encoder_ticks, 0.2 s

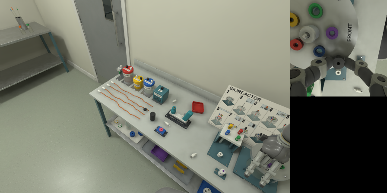R joints 85 38 59 119 -60 58 -170, 429 -278 173, 0 0 -100, -90 43 0, 20, tips 0 -23 176, 30 120 161, 0 20 178, -30 125 157. Torso joints 787. Base. Camera 18 179 878, 67 20 -72, 28 -96 0
3020,2478,2722,3397,1371,2705,112,20,0,-23,176,30,120,161,0,20,178,-30,125,157,787,0,0,2048

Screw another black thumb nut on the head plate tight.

2984,2444,2669,3398,1433,2673,365,5,0,-14,173,30,124,157,0,8,173,-30,125,157,787,0,0,2048
